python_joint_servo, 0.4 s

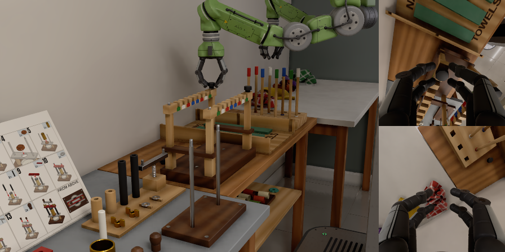R joints 21 -5 70 49 119 152 41, 504 -348 1037, 1 3 -100, 56 83 4, 33, tips 18 -25 147, 18 25 147, -18 24 146, -18 -25 147. L joints 25 -9 70 53 116 151 113, 471 383 1021, -2 2 -100, -93 -37 1, 24, tips 19 20 146, 18 -20 146, -18 -20 146, -18 20 146. Torso joints 813. Base. Camera -247 1824 1301, 47 -84 -26, -87 -49 -2
right.servo_j([0.362, -0.082, 1.227, 0.855, 2.071, 2.656, 0.711])
right.gripper.move(0.033)
right.move_thumb(0.018, -0.025, 0.147)
right.move_index(0.018, 0.025, 0.147)
right.move_middle(-0.018, 0.024, 0.146)
right.move_ring(-0.018, -0.025, 0.147)
left.servo_j([0.431, -0.154, 1.215, 0.926, 2.019, 2.640, 1.980])
left.gripper.move(0.024)
left.move_thumb(0.019, 0.020, 0.146)
left.move_index(0.018, -0.020, 0.146)
left.move_middle(-0.018, -0.020, 0.146)
left.move_ring(-0.018, 0.020, 0.146)
torso.move(0.813)
base.move(0.000, 0.000, 0.000)

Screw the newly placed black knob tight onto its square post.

right.servo_j([0.363, -0.082, 1.233, 0.851, 2.067, 2.660, 0.707])
right.move_thumb(0.018, -0.025, 0.146)
right.move_middle(-0.018, 0.023, 0.147)
right.move_ring(-0.018, -0.024, 0.147)
left.servo_j([0.431, -0.126, 1.143, 1.002, 1.951, 2.718, 2.615])
left.gripper.move(0.014)
left.move_thumb(0.019, 0.015, 0.147)
left.move_index(0.018, -0.014, 0.147)
left.move_middle(-0.018, -0.014, 0.147)
left.move_ring(-0.018, 0.014, 0.147)
torso.move(0.812)
